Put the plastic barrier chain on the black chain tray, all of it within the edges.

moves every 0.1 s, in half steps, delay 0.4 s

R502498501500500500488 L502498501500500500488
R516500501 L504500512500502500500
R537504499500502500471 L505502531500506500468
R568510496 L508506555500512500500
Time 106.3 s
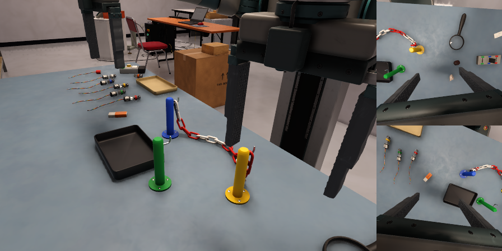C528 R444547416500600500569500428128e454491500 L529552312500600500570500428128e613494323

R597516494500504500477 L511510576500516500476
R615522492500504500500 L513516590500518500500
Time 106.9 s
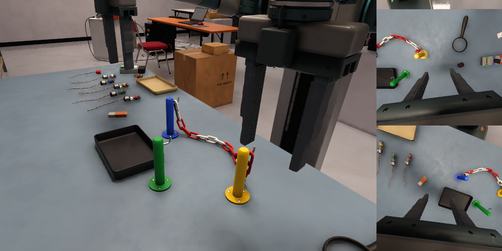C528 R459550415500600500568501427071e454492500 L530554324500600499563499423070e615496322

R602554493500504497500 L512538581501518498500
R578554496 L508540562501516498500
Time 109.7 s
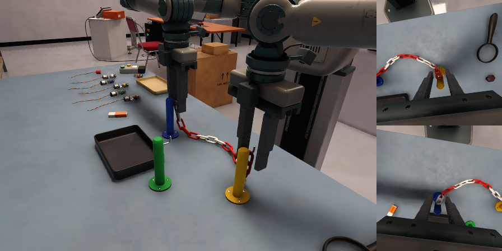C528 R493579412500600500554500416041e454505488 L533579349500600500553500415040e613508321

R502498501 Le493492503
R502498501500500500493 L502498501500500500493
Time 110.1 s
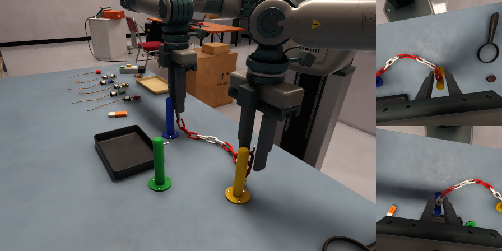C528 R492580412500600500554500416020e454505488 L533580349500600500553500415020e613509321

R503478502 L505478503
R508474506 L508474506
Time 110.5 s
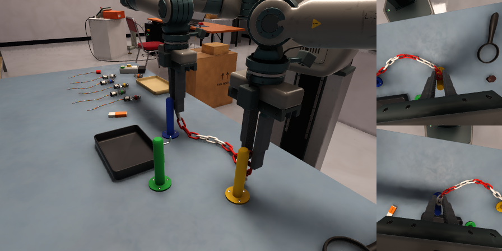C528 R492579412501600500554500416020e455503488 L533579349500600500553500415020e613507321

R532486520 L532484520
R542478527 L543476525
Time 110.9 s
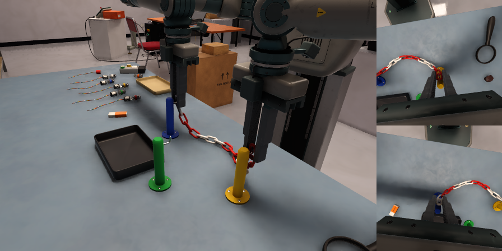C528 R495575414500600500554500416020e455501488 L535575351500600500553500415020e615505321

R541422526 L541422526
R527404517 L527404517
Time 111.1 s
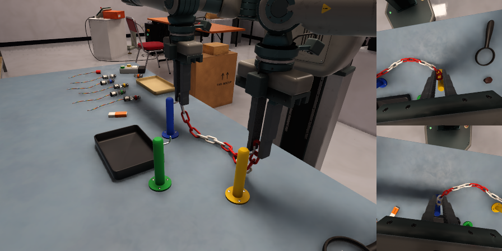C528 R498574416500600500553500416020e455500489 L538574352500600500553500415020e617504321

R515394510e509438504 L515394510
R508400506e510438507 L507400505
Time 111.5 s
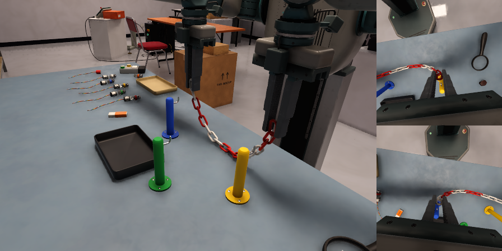C528 R505562420500600500553500416020e456493489 L545562357499600500553500415020e622498320

R502476501
hold
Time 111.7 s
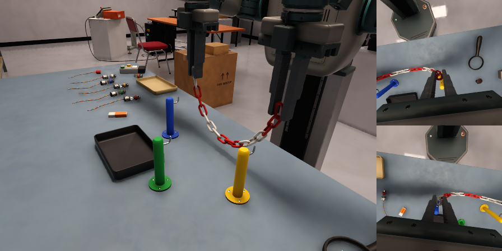C528 R505552421500600500554500416020e457487490 L546552357500600500553500415020e622493321

hold
hold
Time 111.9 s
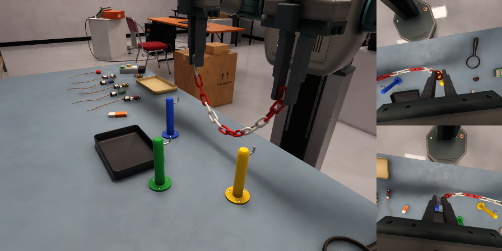C528 R506547421501600500554500416020e457484490 L546547357500600500553500415020e622490321

L502496504
hold
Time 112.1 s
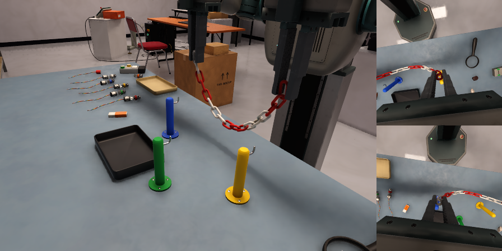C528 R506546421501600500554500416020e458483490 L546546357500600500553500415020e622489322

hold
hold
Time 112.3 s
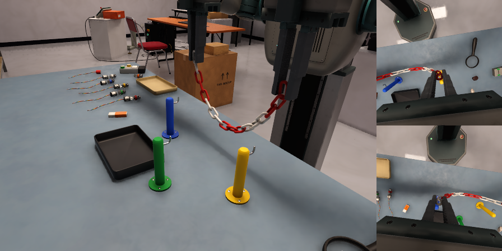C528 R506546421501600500554500416020e458483490 L546546357500600500553500415020e622489322

hold
hold
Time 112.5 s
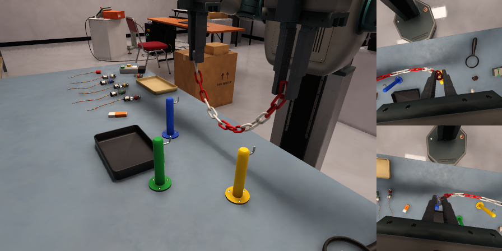C528 R506546421500600500554500416020e458483490 L546546357500600500553500415020e622489322

hold
hold
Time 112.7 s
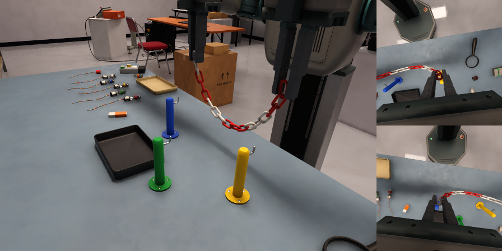C528 R506546421500600500554500416020e458483490 L546546357500600500553500415020e622489322

hold
hold
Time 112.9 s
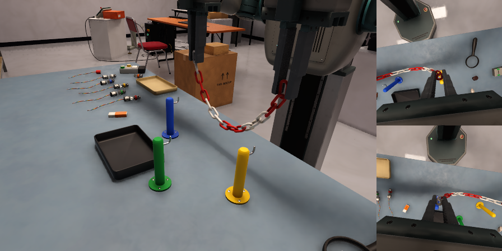C528 R506546421501600500554500416020e458483490 L546546357500600500553500415020e622489322

hold
hold
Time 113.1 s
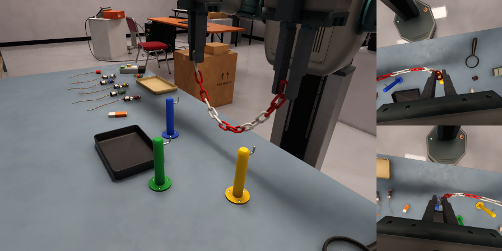C528 R506546421501600500554500416020e458483490 L546546357500600500553500415020e622489322

hold
hold
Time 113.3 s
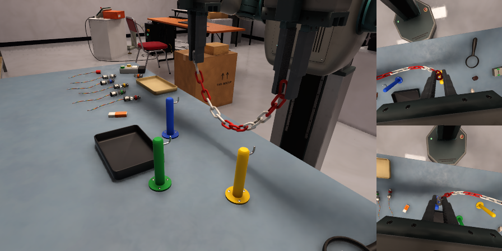C528 R506546421501600500554500416020e458483490 L546546357500600500553500415020e622489322

hold
R496492499497498500500 L493494503
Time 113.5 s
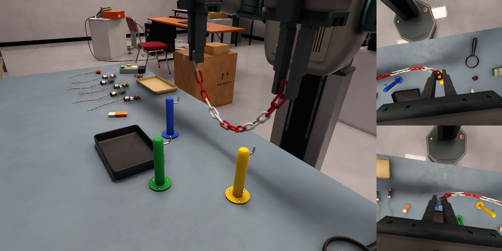C528 R506546421501600500554500416020e458483490 L546546357500600500553500415020e622489322

R488486496 L483486507
R479478492496498502500 L468478512502498501500
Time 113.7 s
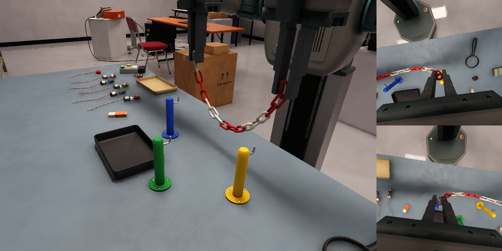C528 R506546421501600500554500416020e458483490 L546546357500600500553500415020e622489322

R471470489496496502500 L454470517502496501500
R460460484493494503500 L439460518503494502500
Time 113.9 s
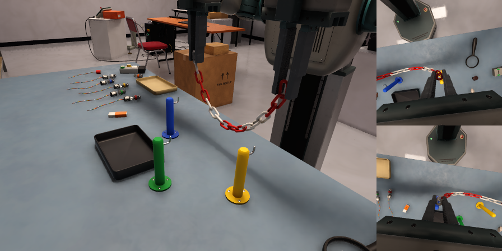C528 R505546421500600500554500416020e457483491 L546546357500600500553500415020e622489322

R450452480493494503500 L424452522502494504500
R440446475491492503500 L407446528504492505500
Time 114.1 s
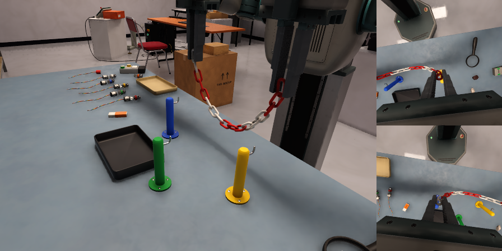C528 R504544420500600499554499416020e457483491 L543544358500600501553501415020e619488322

R433446470491492503500 L395446532504490505500e410468545
R427452468488490504500 L388452534505490506500e407472550
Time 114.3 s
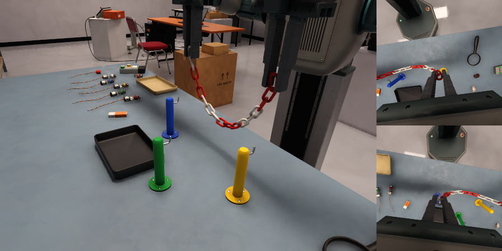C528 R500541418500600497556498417020e457482493 L538541359500600502555501416020e615487324

R424462469488490504500 L383464535505490506500
R422476468487490505500 L382478537504490508500
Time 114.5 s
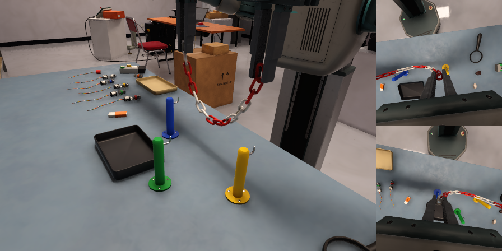C528 R495537416499600495558496418020e457482494 L530537361499600503557503418020e608484327

R422492465488490504500e494514508 L380492536504490508500
R424510466488490504500 L381510534504490508500
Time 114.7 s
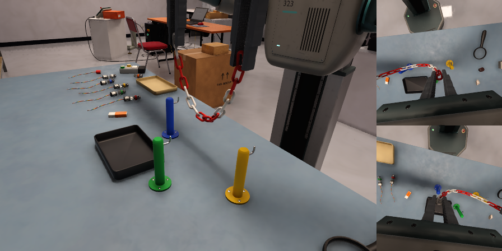C528 R489532413499600492560494420020e457481495 L520532364498600505559505420020e599481331

R426526466488490504500 L385528532504490508500
R431546469488490504500 L395548529504490508500
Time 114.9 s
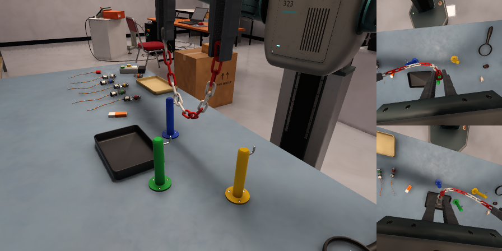C528 R482530410499599488563491423020e457482497 L509530367496600506562507422020e591480336

R439560472491492503500 L407562525504490508500
R450572475492492501500 L423574517e446548538
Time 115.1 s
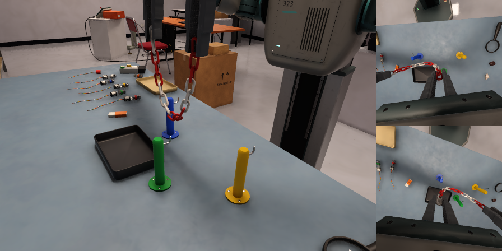C528 R475530407499599484565489425020e456483497 L498530370494600508564510424020e582480341

R458580476492494501500 L437584510503494507500e456554528
R466590479491496499500 L450592502504496508500e467560516
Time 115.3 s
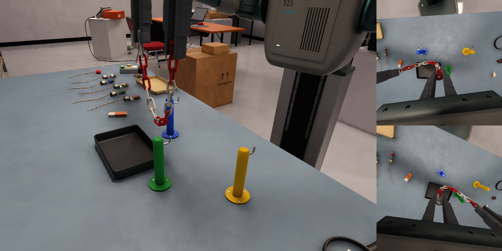C528 R470532404499598482567487427020e456485498 L491532372493599509565511425020e578482344

R472596481492498497500 L461598497505498506500e480566508
R477600481492498497500 L470602491505500506500e486570502
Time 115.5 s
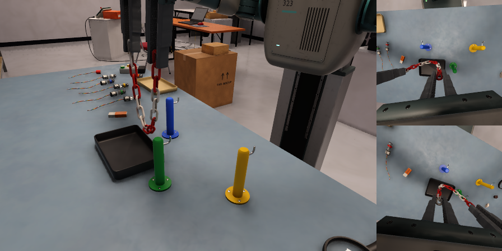C528 R463540401499598479569485430020e454491499 L481540375491599510568514428020e569487350

R479600481493498495500 L475604490505500506500e490572500
R481598482493498495500 L476602488507500507500e489570502
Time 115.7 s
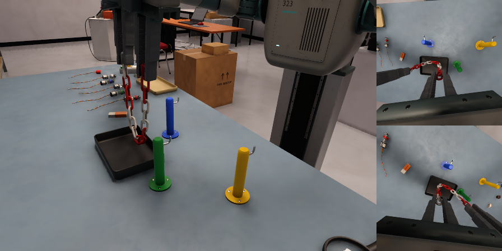C528 R459548399500597476570483431020e453496499 L475548375489599511568516429020e566492352

R484596481493498495500 L477596491506500509500
R487590481493500495500 L479590492506500509500
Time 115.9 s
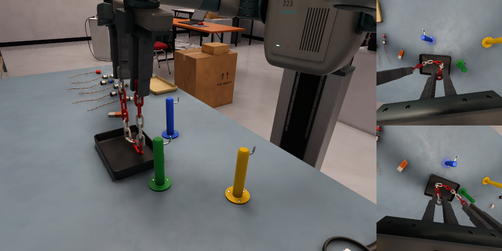C528 R457557397501597474571481432020e453502499 L472557374488598513568518429020e565497352

R491582481493500495500 L482584495505500506500
R493570483493500495500e502542490 L485572497505498506500
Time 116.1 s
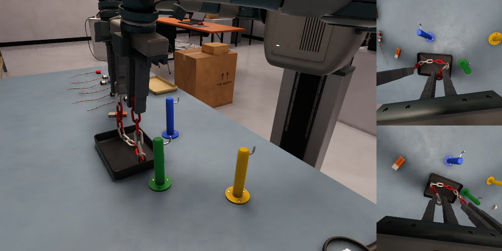C528 R455566396503596473571478433020e452507499 L470566373486598515568521429020e564504352

R496560488495498497500e503536492 L490560500504500505500
R500546490495498497500e502526490 L493544503502500504500
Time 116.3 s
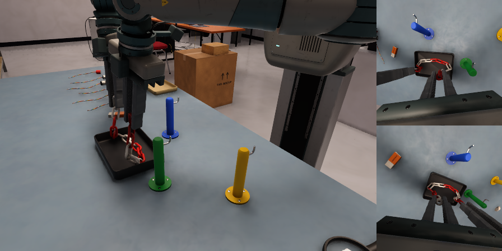C528 R453575394505596471571476434020e452512499 L467575373483597517567524430020e564509352

R502534494 L496534502502500504500
R502518497 L499520502
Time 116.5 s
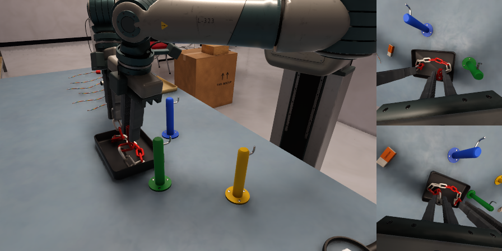C528 R453580393506595470570474434020e452514499 L466580372483597518567525430020e564512352

hold
hold
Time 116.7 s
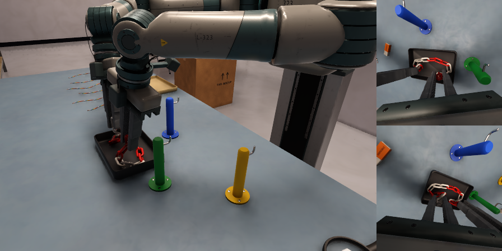C528 R452587391508594468570472435020e453519498 L465587373481596520566528431020e563517353

R503498500
L504500501
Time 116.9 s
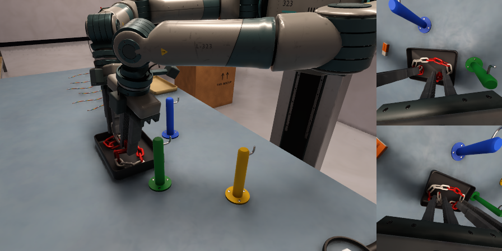C528 R452589391508594467570471435020e453519498 L464589373480596520566528431020e563518353

hold
hold
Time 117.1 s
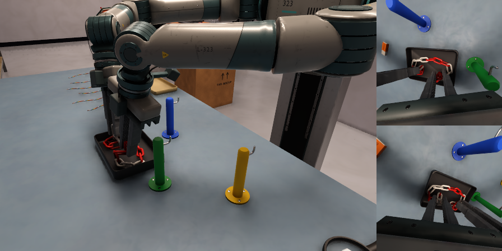C528 R452589391508594467570471435020e453520498 L464589373479596520566529431020e563519352

R503496500
R504496498
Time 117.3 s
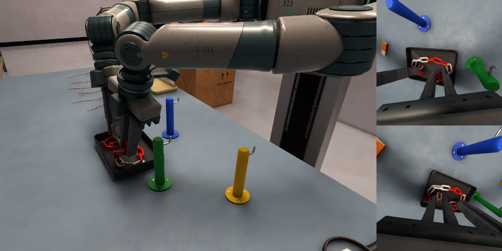C528 R452589391508594467570471435020e453520498 L464589373479596520566529431020e563519352

hold
hold
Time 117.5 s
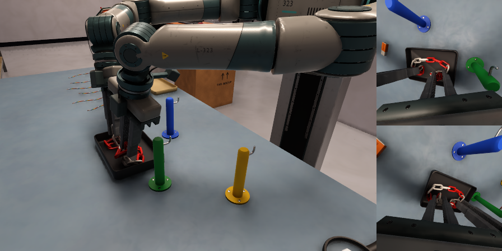C528 R452590391508594467570471435020e453520498 L464590373480596520566529431020e563519353

hold
hold
